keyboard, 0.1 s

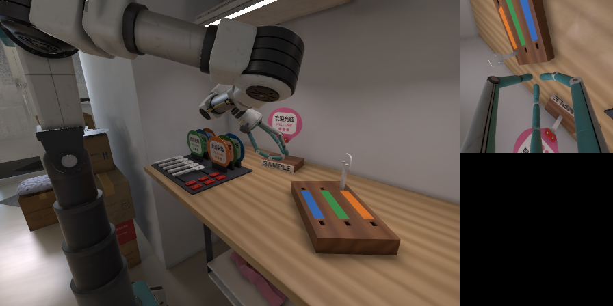R 179 245 718, 68 73 -6, -43 47 77, 20, tips 0 -16 199, 14 8 199, -14 8 200. Base. Camera 1209, -1 31 95, 100 4 0

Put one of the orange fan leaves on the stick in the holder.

> a21 r7 w16 i3 e2 j5
